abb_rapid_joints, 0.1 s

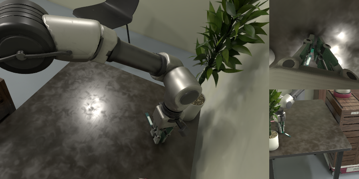R joints -38 74 40 0 67 89, 917 349 771, 0 0 -100, -78 -63 0, 11. Camera 863 -62 1353, -12 70 -70, 92 35 18
MoveAbsJ [-38.3,73.6,39.8,-0.2,66.5,89.3], vmax, fine, tool0;
g_MoveTo 11.1;

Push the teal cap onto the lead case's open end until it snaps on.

MoveAbsJ [-38.4,73.5,40.1,-0.2,66.3,89.5], vmax, fine, tool0;
g_MoveTo 9.4;
